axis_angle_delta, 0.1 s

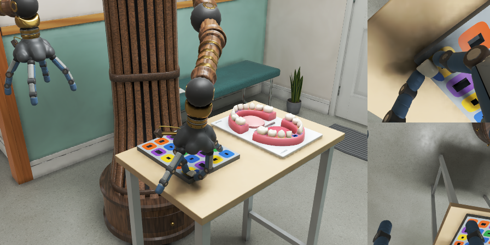R 557 -379 231, 0 0 -100, 0 100 0, 195, tips 0 -110 179, 109 0 179, 0 109 179, -109 0 179. L 861 104 32, -12 -7 -99, -74 -66 14, 24, tips 0 22 178, 146 0 157, 0 -22 179, -146 0 157. Base. Camera 1859 -43 689, -89 11 -43, 13 99 -2

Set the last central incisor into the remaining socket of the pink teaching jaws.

right position: 0.0 0.1 0.0; rotation: -0.86 -0.40 0.31 0.1
left position: 0.0 0.1 0.0; rotation: -0.88 0.03 -0.47 0.1; gripper: 2.3; thumb: 0.0 -0.2 0.0; index: -0.1 0.0 0.0; middle: 0.0 0.2 0.0; ring: 0.0 0.0 0.0
base: 0.0 0.0 0.0
